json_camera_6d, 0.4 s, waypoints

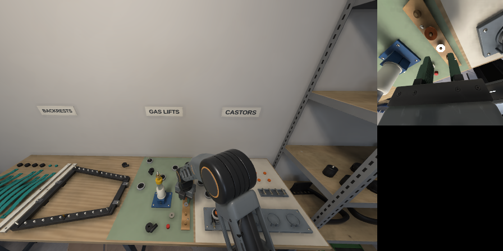R -16 391 683, 0 87 49, 91 20 -35, 33. Base. Camera 766, 0 -87 -49
{"arm": {"position": [-0.016, 0.391, 0.683], "rotation": [0.404, -0.450, 0.796, 0.915, 0.199, -0.352], "gripper": 0.033}, "base": [0.000, 0.000, 0.000]}

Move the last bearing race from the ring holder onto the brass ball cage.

{"arm": {"position": [-0.013, 0.441, 0.711], "rotation": [0.405, -0.452, 0.795, 0.914, 0.200, -0.352], "gripper": 0.033}, "base": [0.000, 0.000, 0.000]}
